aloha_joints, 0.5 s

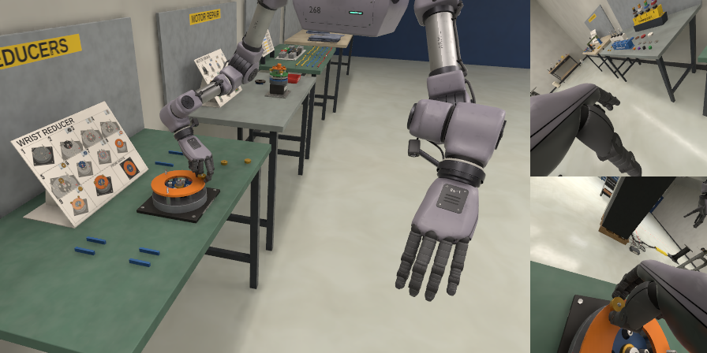R joints -12 27 94 64 -81 -91, 290 -331 93, -1 -1 -100, 5 100 -1, 24, tips 12 28 124, 22 63 125, 5 71 127, -11 40 64, -27 38 57. L joints 22 23 86 24 -72 -2, 592 425 300, 0 0 -100, -100 0 0, 96, tips 15 12 123, 26 -105 124, 5 -106 125, -16 -106 122, -40 -102 103. Torso joints 732. Base. Camera 1125 490 692, -73 -50 -46, -57 82 3
[0.391, 0.402, 1.504, 0.411, -1.255, -0.027, 1.00, 0.015, 0.012, 0.123, 0.026, -0.105, 0.124, 0.005, -0.106, 0.125, -0.016, -0.106, 0.122, -0.040, -0.102, 0.103, -0.215, 0.478, 1.645, 1.118, -1.407, -1.583, 0.25, 0.012, 0.028, 0.124, 0.022, 0.063, 0.125, 0.005, 0.071, 0.127, -0.011, 0.040, 0.064, -0.027, 0.038, 0.057, 0.732, 0.000, 0.000, 0.000]

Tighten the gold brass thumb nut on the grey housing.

[0.398, 0.384, 1.499, 0.397, -1.254, -0.026, 1.00, 0.015, 0.012, 0.123, 0.026, -0.105, 0.124, 0.005, -0.106, 0.125, -0.016, -0.106, 0.122, -0.040, -0.102, 0.103, -0.499, 0.408, 1.847, 0.674, -0.734, -0.521, 0.08, 0.016, 0.038, 0.122, 0.022, 0.059, 0.124, 0.005, 0.061, 0.124, -0.011, 0.041, 0.058, -0.027, 0.038, 0.054, 0.731, 0.000, 0.000, 0.001]
